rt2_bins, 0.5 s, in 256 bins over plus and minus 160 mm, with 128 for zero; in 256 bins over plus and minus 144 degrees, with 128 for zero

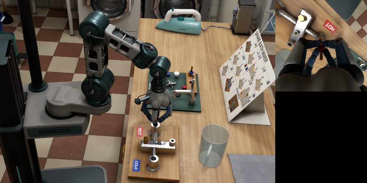R 451 -155 111, 0 0 -100, 34 94 0, 20, tips 0 -19 157, 19 0 157, 0 20 157, -20 0 157. Base. Camera 187 -1316 1221, 12 77 -63, 99 -13 3

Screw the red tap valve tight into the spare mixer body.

0 128 128 118 128 128 128 247 128 128 128 128 128 128 128 128 128 128 128 128 128 128 128
